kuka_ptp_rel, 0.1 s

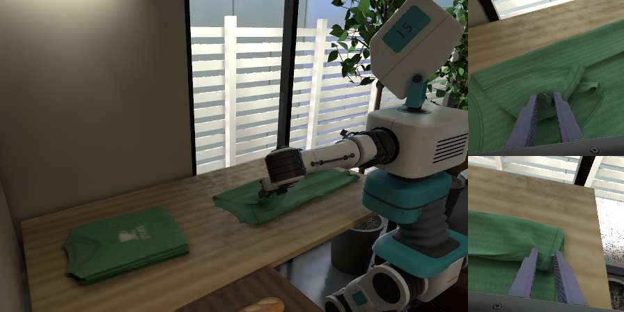R joints 97 39 -125 119 -158 59 104, 550 -140 33, 74 11 -66, 14 -99 0, 27. L joints 46 97 -78 142 18 -40 73, 415 330 47, 72 -10 -69, -14 -99 0, 27. Torso joints 311. Base. Camera -527 1028 658, 81 -47 -36, -51 -86 0

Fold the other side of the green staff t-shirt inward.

R: PTP_REL {A1 1.24, A2 0.04, A3 0.03, A4 0.11, A5 2.98, A6 -0.49, A7 -1.55}
R: GRIP(28.0)
L: PTP_REL {A1 0.52, A2 0.05, A3 1.95, A4 0.21, A5 5.82, A6 -1.51, A7 -3.80}
